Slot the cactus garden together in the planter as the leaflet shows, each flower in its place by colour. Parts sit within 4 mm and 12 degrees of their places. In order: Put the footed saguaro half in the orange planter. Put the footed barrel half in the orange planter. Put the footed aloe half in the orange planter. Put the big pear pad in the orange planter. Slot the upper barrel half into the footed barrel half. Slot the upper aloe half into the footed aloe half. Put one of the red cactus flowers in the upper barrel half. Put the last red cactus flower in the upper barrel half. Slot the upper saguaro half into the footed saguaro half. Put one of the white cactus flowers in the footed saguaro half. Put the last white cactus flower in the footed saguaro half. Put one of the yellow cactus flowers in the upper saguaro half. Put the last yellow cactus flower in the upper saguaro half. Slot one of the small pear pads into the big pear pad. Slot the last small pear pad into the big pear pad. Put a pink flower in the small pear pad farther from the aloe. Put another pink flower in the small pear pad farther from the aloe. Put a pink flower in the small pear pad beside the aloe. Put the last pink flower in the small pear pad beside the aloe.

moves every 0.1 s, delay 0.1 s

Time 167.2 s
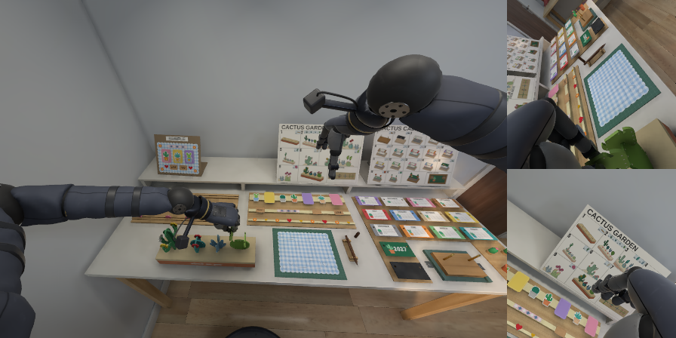C541 R545565331500600500508500600096t515488623i521606624m504606625r487607622l472604602e615543281 L480637321508598515400509497000t515462625i516447626m507455564r490459558l479459552e382562290 E505541

hold
L500500500
hold
hold
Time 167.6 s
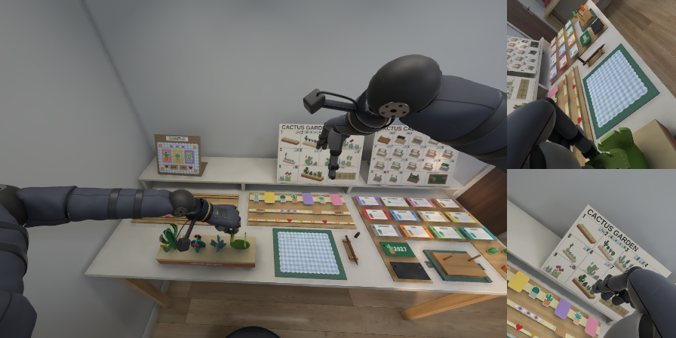C541 R545565331500600500508500600096t515488623i521606624m504606625r487607622l472604602e616543281 L481638321509598515401510497000t515462625i516447626m507455564r490459558l479459552e383564290 E505541

L501503501499497501500
L502506502499495502500
L502507501
L501505500500499501500
